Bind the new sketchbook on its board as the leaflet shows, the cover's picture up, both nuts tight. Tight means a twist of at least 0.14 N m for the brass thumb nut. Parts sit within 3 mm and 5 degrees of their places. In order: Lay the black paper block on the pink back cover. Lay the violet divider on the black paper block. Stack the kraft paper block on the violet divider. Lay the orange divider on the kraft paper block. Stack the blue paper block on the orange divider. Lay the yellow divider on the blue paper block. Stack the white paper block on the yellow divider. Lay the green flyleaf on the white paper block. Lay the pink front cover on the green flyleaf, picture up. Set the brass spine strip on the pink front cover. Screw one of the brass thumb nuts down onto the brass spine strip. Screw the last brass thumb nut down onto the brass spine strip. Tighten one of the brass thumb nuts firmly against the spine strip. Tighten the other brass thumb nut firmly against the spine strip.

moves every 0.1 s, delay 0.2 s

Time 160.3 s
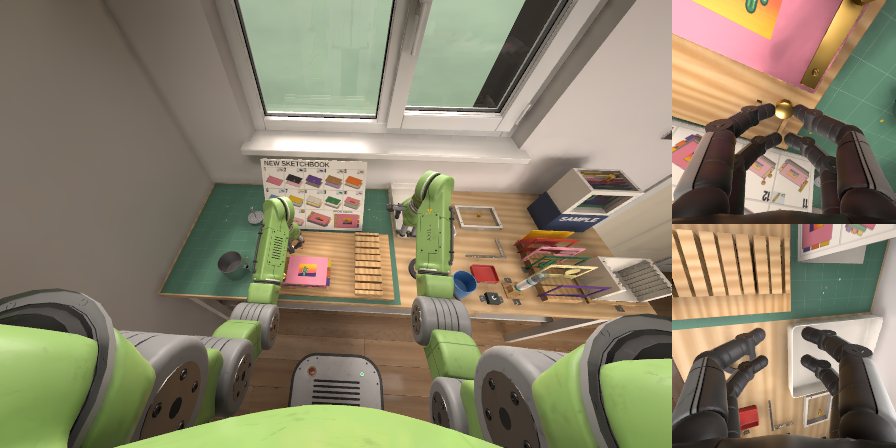C555 R560663364497597526506475597039t519472647i518528647m482528647r482472647e554625275 L456692361496599513405500468018t518517646i518483646m482490644r482509643e454640276 E502555

L498491497500496500500
L496489495500488500500t500494499i500508498m500501500r500499500
L493490492500479500500
L491493489500471500500
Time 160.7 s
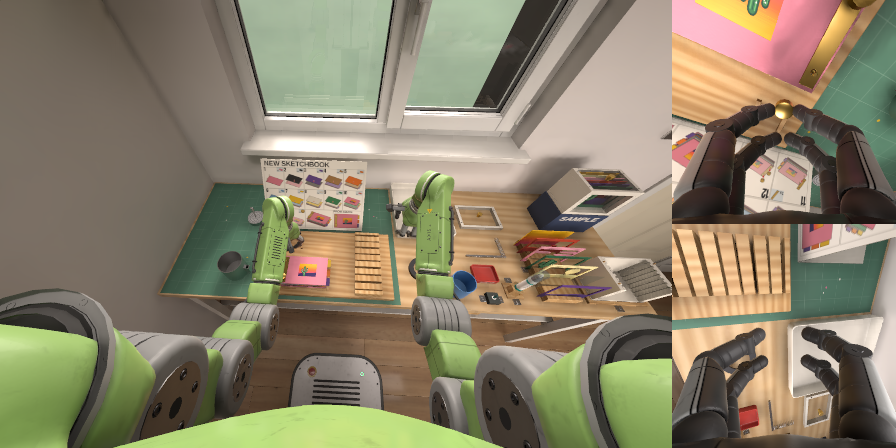C555 R560663364497597526506475597039t519472647i518528647m482528647r482472647e554625275 L455690360495599513407500464018t518517646i518483646m482490644r482508644e453640276 E502555

L489496487500466500500t500493497i500511496m500502499r500497498
L489498485499464500500t500492497i500513496m500504499r500495498
L489498485499464500500t500491496i500515494m500506497r500494497
L490498484500464500500t500489496i500517493m500507497r500494497
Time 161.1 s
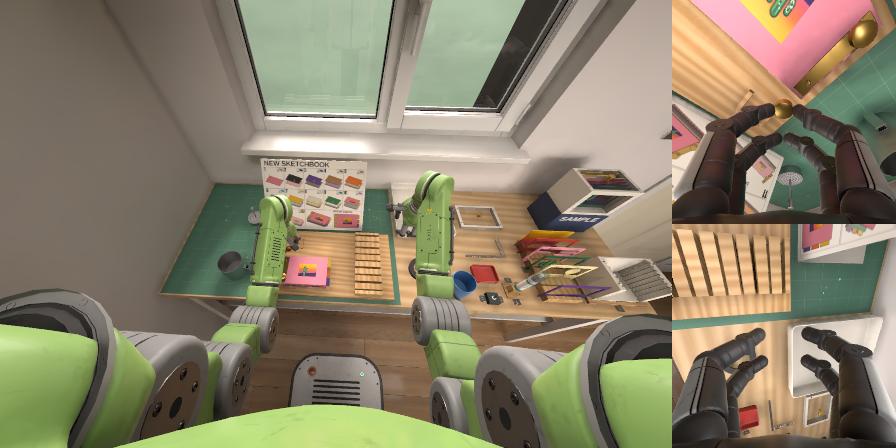C555 R560663364497597526506475597039t519472647i518528647m482528647r482472647e554625275 L451687356490599510430500429017t518516646i518483646m482491643r482506643e453641273 E502555

L490499484500463501500t500488495i500519492m500508496r500492496
L491499484500463501500t500487495m500509496
L492499484500464500500r500492496
L493500484500466500500
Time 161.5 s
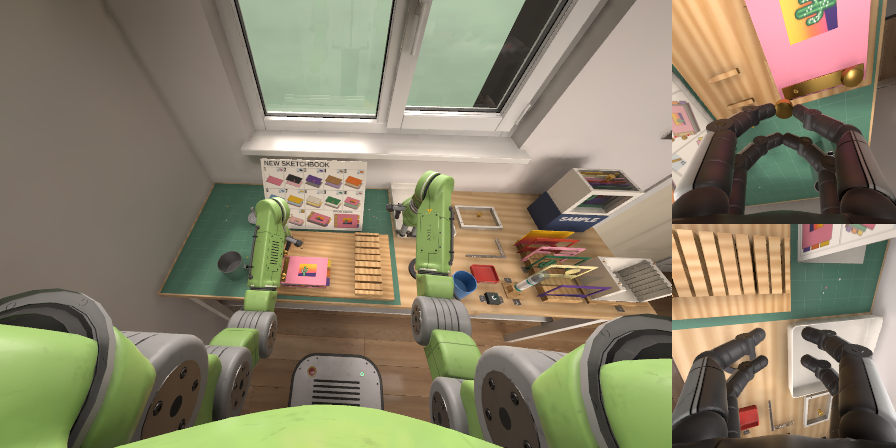C555 R560663364497597526506475597039t519472647i518528647m482528647r482472647e554625275 L447687350486599504474500403016t518516646i518483646m482493643r482505642e453641271 E502555

L494501486499470500500
L495504490499477500500
L497506493500486500500
L499506496500494500500t500490496i500516494m500505498r500495498
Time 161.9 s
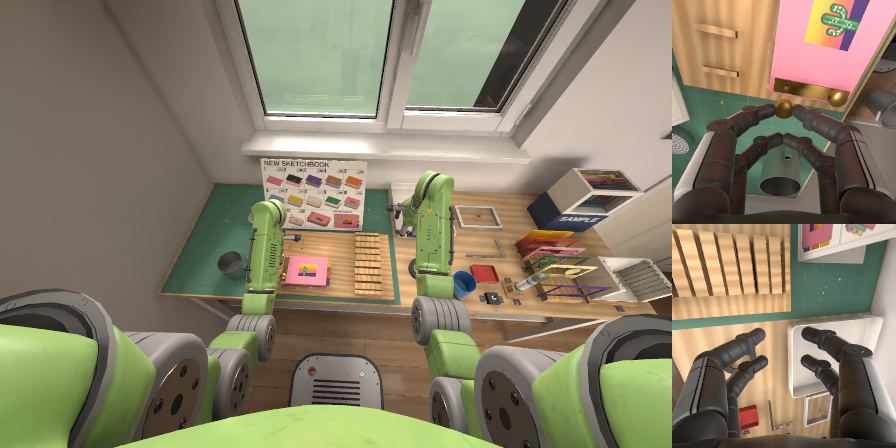C555 R560663364497597526506475597039t519472647i518528647m482528647r482472647e554625275 L444687344486599497520500402016t518516646i518483646m482493643r482505642e452642270 E502555

L500504498t500494498i500510497m500499501r500500501
Lt500495498i500508497m500498501r500502501
hold
L500499499i500508497
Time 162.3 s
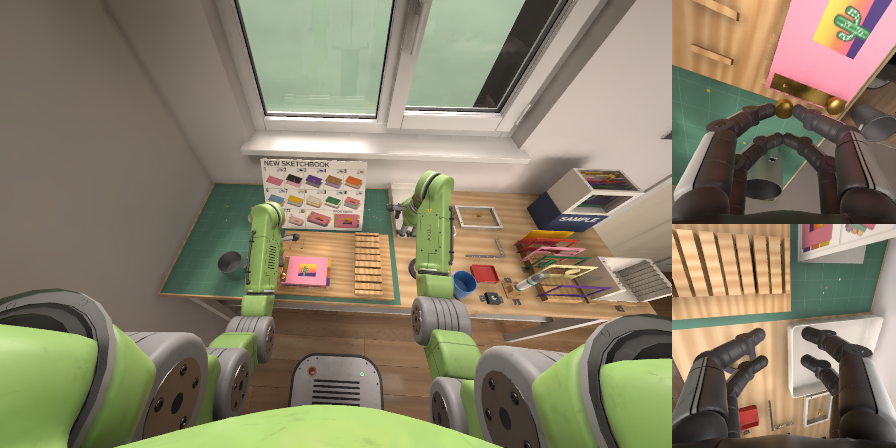C555 R560663364497597526506475597039t519472647i518528647m482528647r482472647e554625275 L444689342487599496529500404017t518516646i518483646m482493643r482506643e452642269 E502555

hold
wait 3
L501499499500497500500
L503499499500494500500
L507499499500489500500
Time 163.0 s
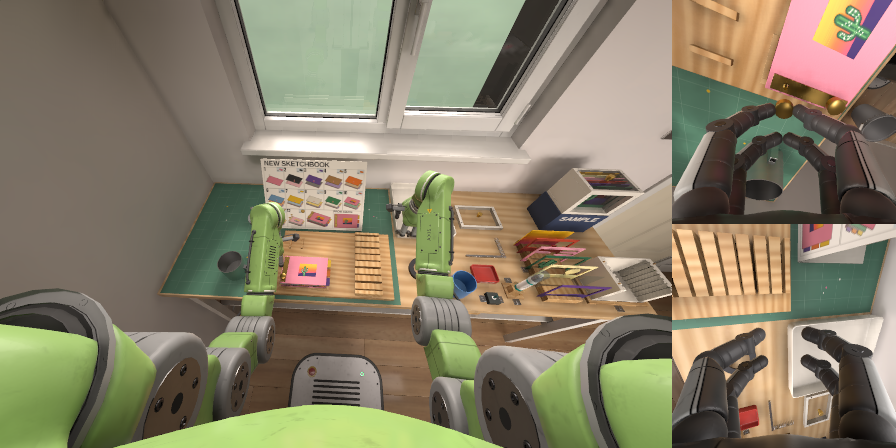C555 R560663364497597526506475597039t519472647i518528647m482528647r482472647e554625275 L444689343487599496528500404018t518516646i518483646m482491644r482507643e452642269 E502555

L509499499500485500500
L510498499501482500500
L510499499501482500500
L508500499500486500500t500493497i500509497m500501499r500499499
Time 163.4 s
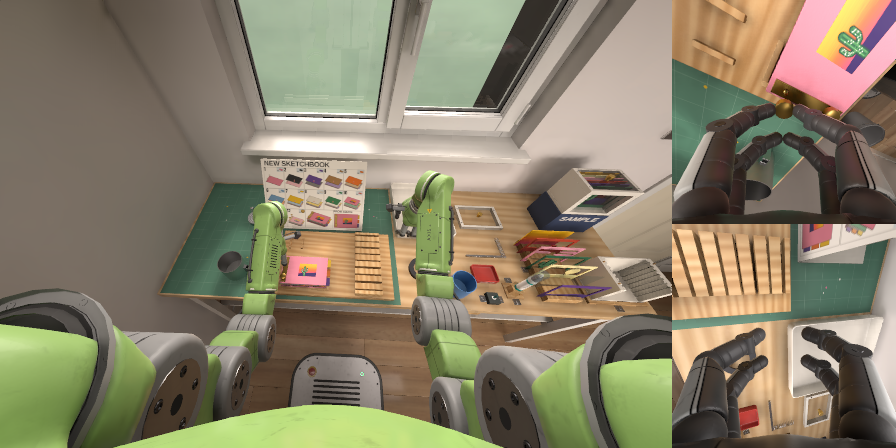C555 R560663364497597526506475597039t519472647i518528647m482528647r482472647e554625275 L446689342487599494542500409018t518516646i518483646m482491644r482507643e452642270 E502555

L505501499500491500500t500494498i500508498m500499500r500500499
L502501499r500501500
L501503499
L500504499500500499500i500509497r500500501
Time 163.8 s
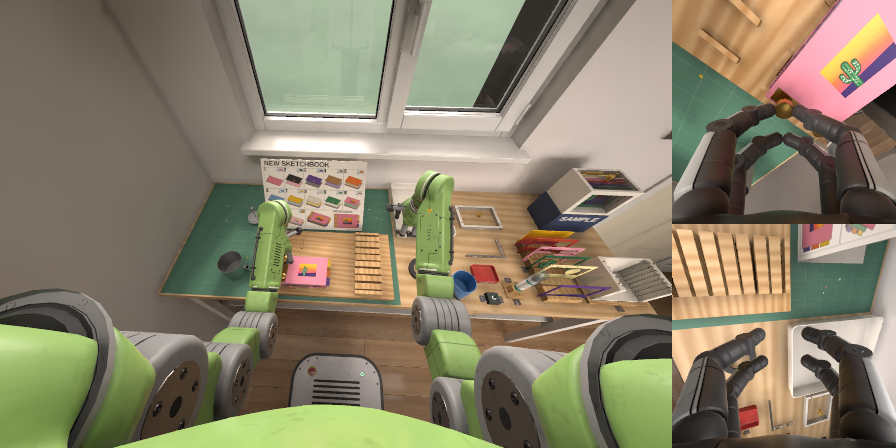C555 R560663364497597526506475597039t519472647i518528647m482528647r482472647e554625275 L450690342488599492560500420018t518516646i518483646m482491643r482507643e453642271 E502555

L500505499
L499504499
L500503499
Li500510497m500501500r500499500
